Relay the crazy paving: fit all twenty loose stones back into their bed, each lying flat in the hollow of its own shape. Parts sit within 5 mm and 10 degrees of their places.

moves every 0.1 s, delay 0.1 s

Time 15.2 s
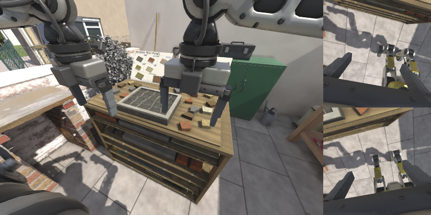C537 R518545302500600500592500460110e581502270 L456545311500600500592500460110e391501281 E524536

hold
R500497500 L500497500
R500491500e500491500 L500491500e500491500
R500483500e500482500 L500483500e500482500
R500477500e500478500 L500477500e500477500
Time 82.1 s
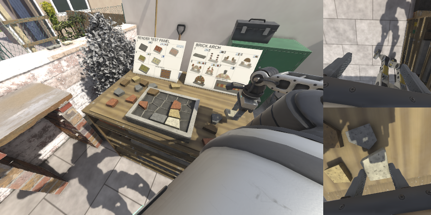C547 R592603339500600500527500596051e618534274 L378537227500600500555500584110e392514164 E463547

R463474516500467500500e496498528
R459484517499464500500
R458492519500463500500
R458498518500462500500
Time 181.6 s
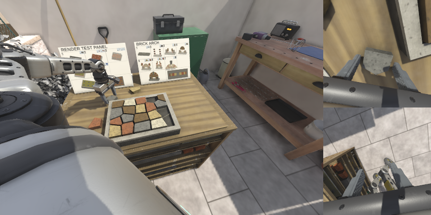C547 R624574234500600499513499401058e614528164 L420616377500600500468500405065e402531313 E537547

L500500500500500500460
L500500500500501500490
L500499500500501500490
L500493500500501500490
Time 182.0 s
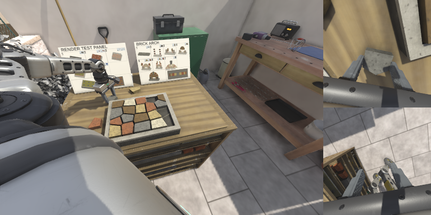C547 R624574234500600499513499401058e614528164 L420616377500600500467500406059e402531313 E537547

L502485500500503500500
L507474499500512500500
L512465498500521500500
L517461497500530500500
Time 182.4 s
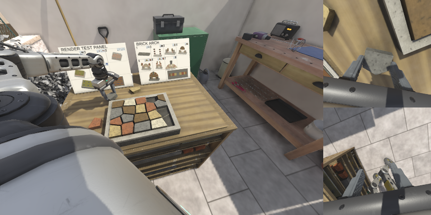C547 R624574234500600499513499401058e614528164 L422607376500600500455500411059e401530312 E537547

L520464497500535500500
L521474496500537500500
L521484496500538500500
L521493497499539500500
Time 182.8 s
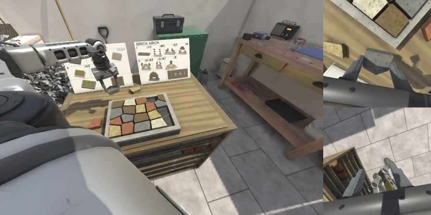C547 R624574234500600499513499401058e614528164 L432593375499600501412500453059e400529311 E537547

L521498497499539500500
L522500496500538499500
L522500496500538499500
L521500496500538500500
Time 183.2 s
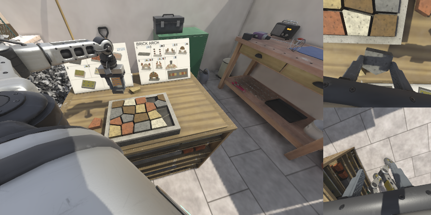C547 R624574234500600499513499401058e614528164 L441593373500600500400500503059e401530313 E537547

L521500496500538500500
L521500496500539500500
L521499496500539500500
L521499496500538500500
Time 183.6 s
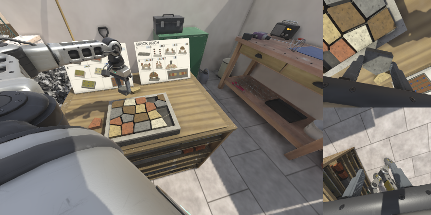C547 R624574234500600499513499401058e614528164 L450593372500600500419499559059e404530316 E537547

L521500496500538500500
L521500496499539500500e509499509
L521501497499539500500e509498510
L521502497500538499500
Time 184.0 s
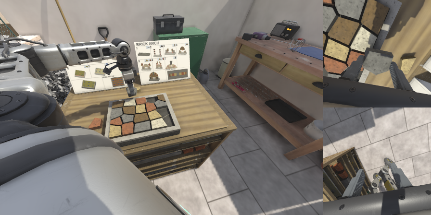C547 R624575234500600499513499401058e614528164 L461594370499600500473500596059e409532321 E537547

L522502496500538499500
L521502496500538500500
L521503496500538500500
L521504496500539500500
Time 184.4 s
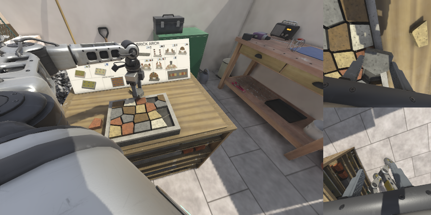C547 R624575234500600499513499401058e614528164 L469595369500600500524500597059e412532323 E537547

L521504496500539500500e513500510
L521504496500538500500e513499509
L521503497500538499500
L520503496500537500500
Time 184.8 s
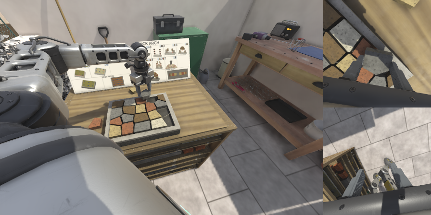C547 R624575234500600499513499401058e614528164 L478597367500600500574500567059e418532327 E537547

L518502497500534500500
L514501497500526500500
L509501498500517500500
L504500499500508500500
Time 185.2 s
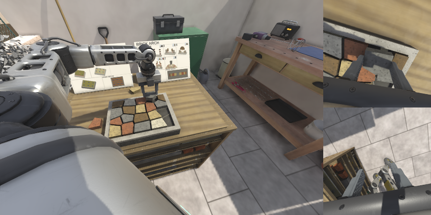C547 R624575234500600499513499401058e614528164 L486598366500600500597500525059e423534331 E537547

hold
L500499500500500500500
hold
L500500500
L501503501
L502507502
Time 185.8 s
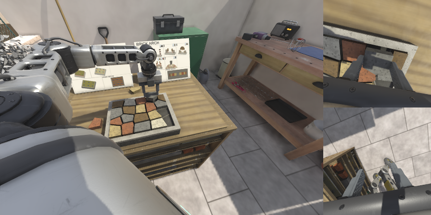C547 R624575234500600499513499401058e614528164 L486598366500600500597500523059e424534331 E537547

L501510501
L500510500
L500509500
L500507500
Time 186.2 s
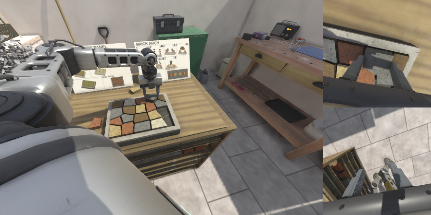C547 R624575234500600499513499401058e614528164 L487602366500600500597500523059e425535331 E537547

L500505500
L500503500
hold
hold
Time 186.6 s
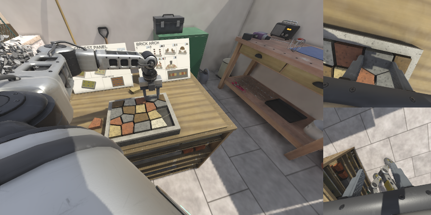C547 R624575234500600499513499401058e614528164 L487604366500600500597500523059e425536331 E537547

hold
L500500500500500500510
hold
hold
hold
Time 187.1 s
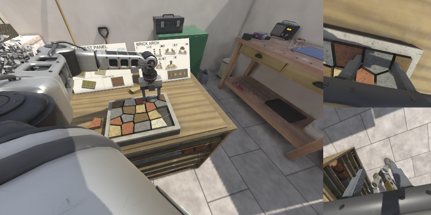C547 R624575234500600499513499401058e614528164 L487605366500600500597500523069e425536331 E537547

L500497500
L499491501
L494486507500497500515
L486482516500493500500
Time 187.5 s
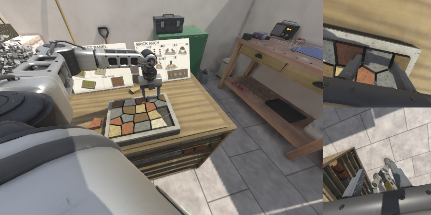C547 R624575234500600499513499401058e614528164 L486601367500600500597500525073e424535331 E537547

L477485527500489500500
L470491537500486500500
L465498542500483500500
L463503544500482500500e506497504
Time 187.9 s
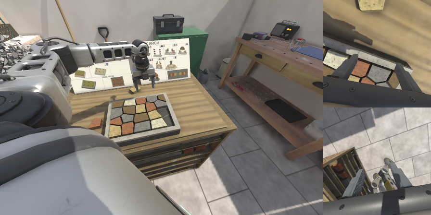C547 R624575234500600499513499401058e614528164 L475596380500600500591500541084e423534331 E537547

L464508543500483500500
L466512542501484500500
L471515534500486501500
L480513524500490501500
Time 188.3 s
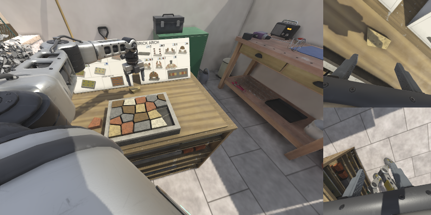C547 R624574234500600499513499401058e614528164 L458600400500600499576500565084e431534334 E537547

L489509514501495500500
L496504505501498500500
hold
hold
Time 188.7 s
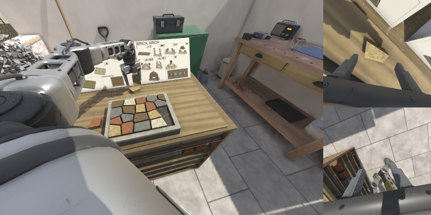C547 R624574234500600499513499401058e614528164 L455603403500600500572500569084e434536335 E537547

hold
L500509501
L500519501500499500500
L501525500
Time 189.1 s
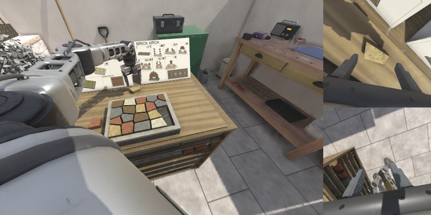C547 R624574234500600499513499401058e614528164 L455607403500600500572500569084e435538336 E537547

L500525500
L500520500501500500500
L500514500
L500507500
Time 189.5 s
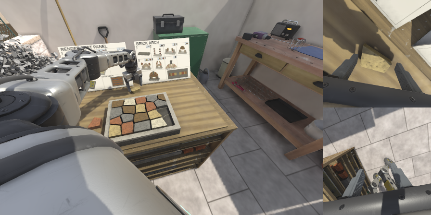C547 R624574234500600499513499401058e614528164 L455616403500600500572500570084e437542336 E537547

L501502500500500500460
L501500500500500500460
L500500500500500500460
hold
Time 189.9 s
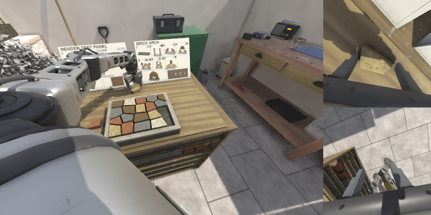C547 R624574234500600499513499401058e614528164 L455616403500600501572500570084e438542336 E537547

L500500500500500500460
L500500500500500500490
L500499500500500500490
L501493498500501500490
L503485495500503500500
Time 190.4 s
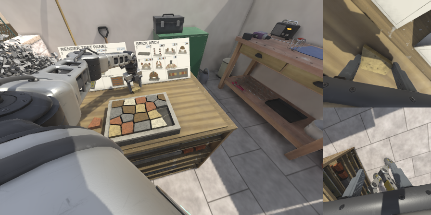C547 R624574234500600499513499401058e614528164 L455616403500600500572500569069e438542336 E537547

L511474485500509500500
L520465474500517500500
L527462462499524500500
L532464455499529500500
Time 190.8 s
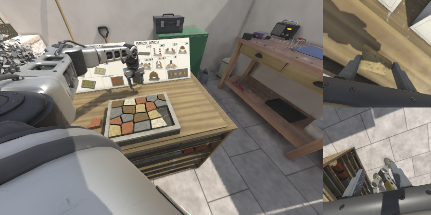C547 R624574234500600499513499401058e614528164 L463602392500600501587500550069e426534332 E537547

L535473451499532500500
L536483450499533500500
L537491451499532500500
L537497451499532500500
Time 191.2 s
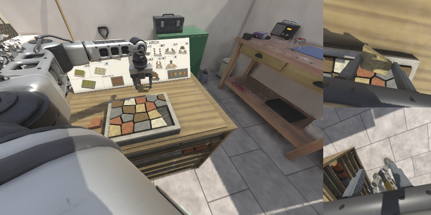C547 R624574234500600499513499401058e614528164 L479593371500600501600500504069e421532329 E537547

L537502450499533500500e506497504
L536503450499533500500
L536505450499532500500
L536507451500532500500
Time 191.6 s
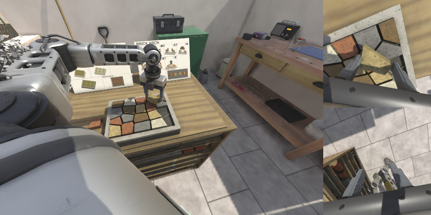C547 R624574234500600499513499401058e614528164 L493595352499600500592501461069e424532331 E537547

L534507454500531499500
L531506457499528500500
L524505467499521500500
L516503479500513500500
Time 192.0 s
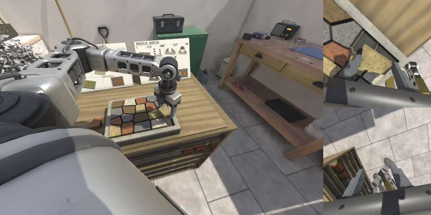C547 R624574234500600499513499401058e614528164 L509598331500600500563501423069e437535337 E537547

L507501490500506500500
hold
L500500500
hold
L500500501
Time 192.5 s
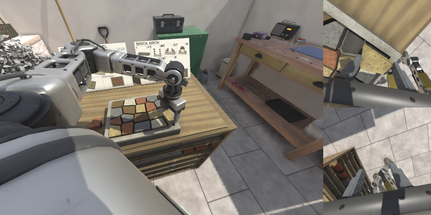C547 R624574234500600499513499401058e614528164 L511598328500600500559501419069e440536337 E537547

L500504501500501500500
L500508501
L500511501
L500512500
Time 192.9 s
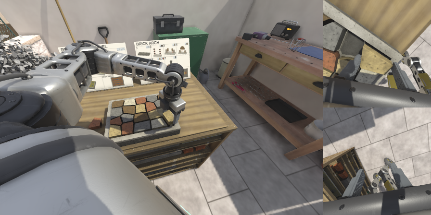C547 R624574234500600499513499401058e614528164 L511601329500600500558501419069e440536337 E537547

L500511500
L500508500
L500506500
L500504500
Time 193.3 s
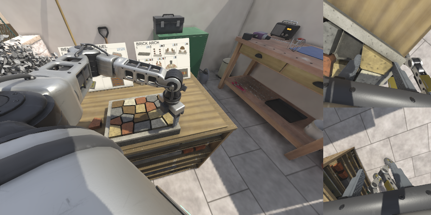C547 R624574234500600499513499401058e614528164 L511606329499600500558501419069e440538337 E537547

hold
hold
L500500500500500500510
hold
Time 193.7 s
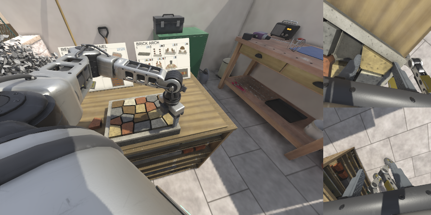C547 R624574234500600499513499401058e614528164 L511606329500600500558500419079e440539337 E537547

L500499500
L500494500
L500488500
L499481500500499500500
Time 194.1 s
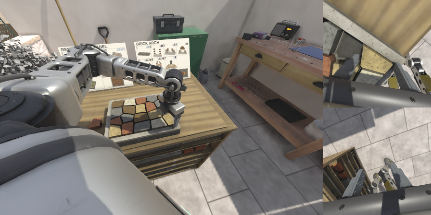C547 R624574234500600499513499401058e614528164 L511604329500600500558500419079e440538337 E537547

L496479501500496500500
L487484503500489500500
L476491505500480500500e476490493
L467496507500472500500e466492488
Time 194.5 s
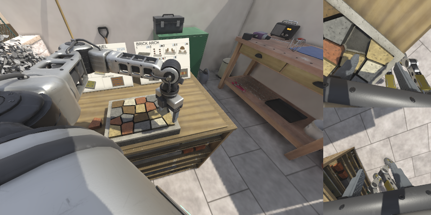C547 R624574234500600499513499401058e614528164 L507597330500600500568500427079e437535336 E537547

L461499507499467500500
L457500507499464500500
L456500507500464500500
L456500506500464500500
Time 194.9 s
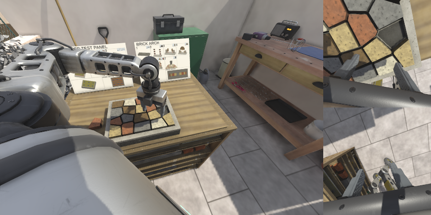C547 R624575234500600499513499401058e614528164 L487597333500600500597500476079e415533326 E537547

L456501505500463501500
L456500504500463501500
L456500504500464500500
L455501503500464500500
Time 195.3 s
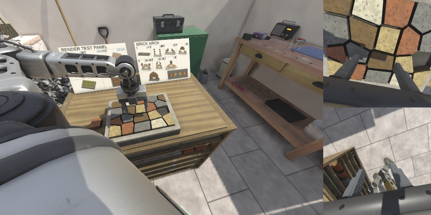C547 R624575234500600499513499401058e614528164 L467597335500600500595500533079e400530311 E537547

L455502502500464500500e475495463
L456503501500464500500
L456505499500464500500
L455507498500464501500
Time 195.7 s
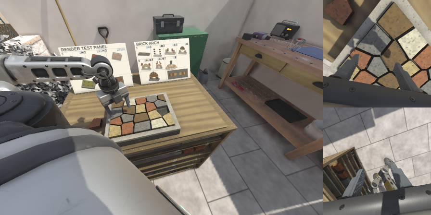C547 R624574234500600499513499401058e614528164 L447598335501600500562500578079e390526293 E537547

L456508498500464501500e489496467
L456508498499464500500e491498468
L457508497500464500500e494497471
L459507496500465501500e495497473
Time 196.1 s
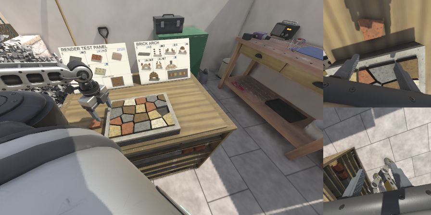C547 R624574234500600499513499401058e614528164 L429601334501600500518500598079e386525282 E537547

L463506495500469500500
L472504496500477500500
L482503498500485501500
L491501499500492501500
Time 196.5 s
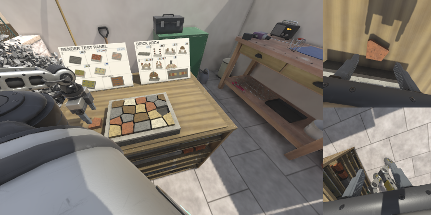C547 R624574234500600499513499401058e614528164 L415603332501600500476500597079e385523272 E537547

hold
hold
hold
L501508500
L501515500
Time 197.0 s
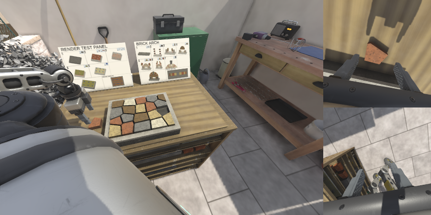C547 R624574234500600499513499401058e614528164 L414603332500600500472500596079e385523271 E537547

L500519500
L500521499e500506506
L500518500
L500514500
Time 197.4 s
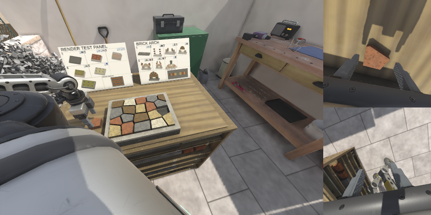C547 R624574234500600499513499401058e614528164 L414613331500600500472500596079e385525275 E537547

L500509500
L500504500
L500502500
L500501500500500500460
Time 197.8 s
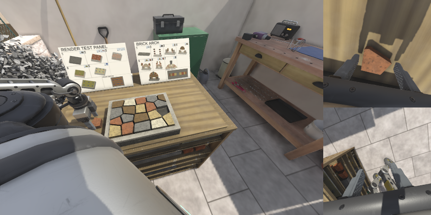C547 R624574234500600499513499401058e614528164 L414616332500600500472500596079e385525276 E537547

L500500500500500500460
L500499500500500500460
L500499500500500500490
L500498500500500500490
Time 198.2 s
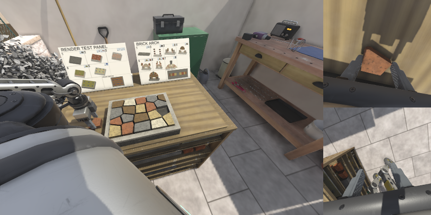C547 R624574234500600499513499401058e614528164 L414616332500600500472500596063e385525276 E537547

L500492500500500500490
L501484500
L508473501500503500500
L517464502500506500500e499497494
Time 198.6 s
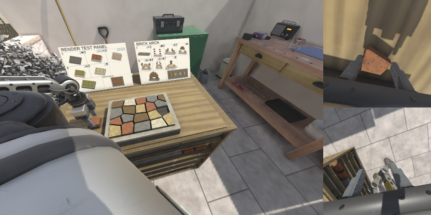C547 R624574234500600499513499401058e614528164 L414611332500600500472500596064e385524274 E537547

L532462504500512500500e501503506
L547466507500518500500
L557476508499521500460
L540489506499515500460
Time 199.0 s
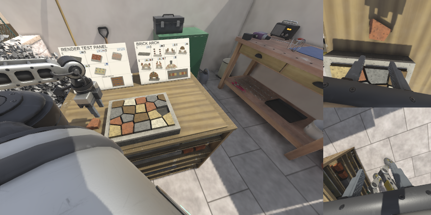C547 R624574234500600499513499401058e614528164 L434594335500600500498500600036e386525282 E537547

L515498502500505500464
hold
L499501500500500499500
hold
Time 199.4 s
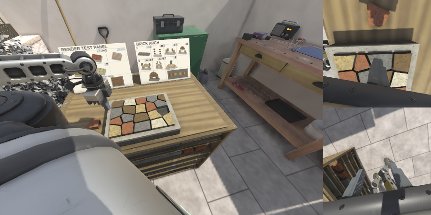C547 R624574234500600499513499401058e614528164 L438594335500600500502500600000e387525286 E537547

L500500500
L500500500500500500540
L495500499500499500540
L488501498500497500540
